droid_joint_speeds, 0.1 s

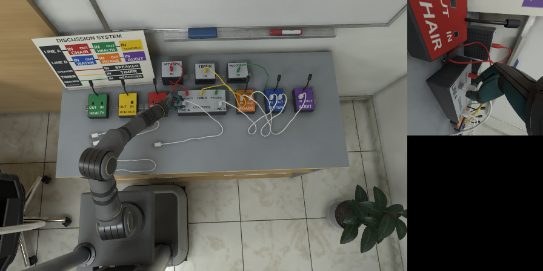R joints -4 36 -21 109 59 -25 -90, 542 -233 81, -1 -77 -64, 100 -3 2, 4, tips 12 27 104, 13 51 105, 6 38 53. Torso joints 478. Base. Camera 113 -289 1280, 23 -2 -97, -4 -100 2

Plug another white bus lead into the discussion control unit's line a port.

[-0.01, 0.06, 0.01, -0.02, 0.05, -0.05, 0.02, 1.00, 0.000, 0.000, 0.000, 0.000, 0.000, 0.000, 0.000, 0.000, 0.000, 0.000, 0.000, 0.000, 0.00]
